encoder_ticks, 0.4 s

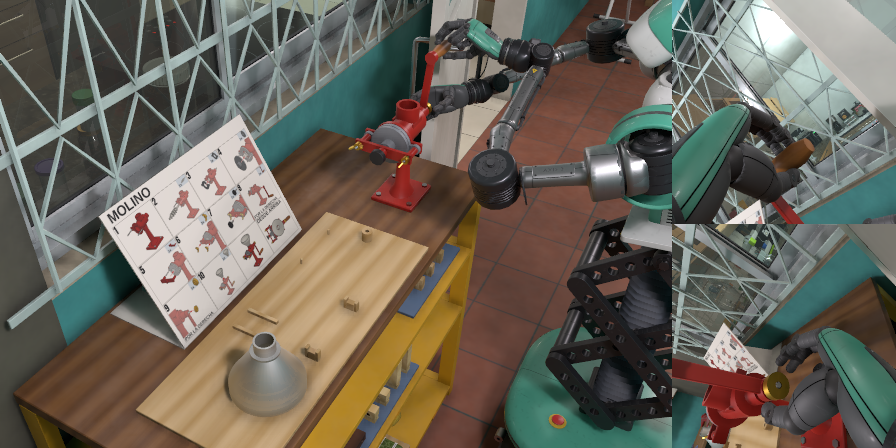R joints 86 44 -94 99 114 5 65, 586 38 186, 1 100 0, 98 -1 -19, 47, tips 17 14 124, 24 76 125, 6 76 125, -10 40 65, -22 39 58. L joints 79 22 -66 118 -16 -94 61, 562 8 338, 85 14 -51, -52 3 -85, 22, tips 15 -28 124, 24 -64 125, 5 -64 125, -10 -43 56, -22 -42 51. Torso joints 238. Base. Camera 17 1468 1024, 39 -68 -62, -87 -50 0
3031,2552,973,3170,3342,2104,2793,47,17,14,124,24,76,125,6,76,125,-10,40,65,-22,39,58,2946,2295,1300,3395,1866,980,2741,22,15,-28,124,24,-64,125,5,-64,125,-10,-43,56,-22,-42,51,238,0,0,2048

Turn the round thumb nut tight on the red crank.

2908,2542,1090,3151,3025,2128,2926,43,15,19,124,24,76,125,6,76,125,-10,40,66,-21,39,60,2946,2295,1300,3395,1867,980,2740,7,15,-57,113,22,-49,120,6,-51,119,-11,-42,56,-21,-41,52,238,0,0,2048
